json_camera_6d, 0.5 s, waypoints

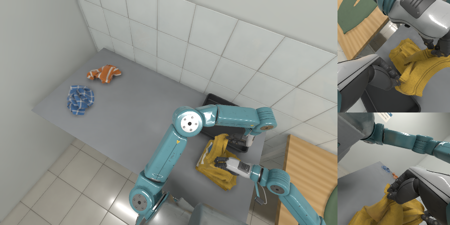R 219 234 688, -46 21 86, -74 -63 -24, 0, tips 13 36 124, 21 48 125, 6 51 126. L 293 127 738, -56 12 82, -67 -65 -36, 0, tips 15 -38 125, 22 -50 125, 4 -48 124. Base. Camera 1692, 7 -47 -88
{"right": {"position": [0.219, 0.234, 0.688], "rotation": [-0.497, 0.746, -0.443, -0.735, -0.633, -0.242], "gripper": 0.000, "thumb": [0.013, 0.036, 0.124], "index": [0.021, 0.048, 0.125], "middle": [0.006, 0.051, 0.126]}, "left": {"position": [0.293, 0.127, 0.738], "rotation": [-0.493, 0.749, -0.443, -0.669, -0.652, -0.356], "gripper": 0.000, "thumb": [0.015, -0.038, 0.125], "index": [0.022, -0.050, 0.125], "middle": [0.004, -0.048, 0.124]}, "base": [0.000, 0.000, 0.000]}

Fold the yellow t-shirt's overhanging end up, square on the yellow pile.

{"right": {"position": [0.238, 0.256, 0.706], "rotation": [-0.495, 0.745, -0.446, -0.735, -0.634, -0.242], "gripper": 0.000, "thumb": [0.020, 0.074, 0.104], "index": [0.018, 0.024, 0.111], "middle": [0.005, 0.037, 0.117]}, "left": {"position": [0.314, 0.151, 0.756], "rotation": [-0.492, 0.750, -0.442, -0.624, -0.658, -0.421], "gripper": 0.000, "thumb": [0.020, -0.077, 0.103], "index": [0.018, -0.023, 0.110], "middle": [0.005, -0.038, 0.118]}, "base": [0.000, 0.000, 0.000]}
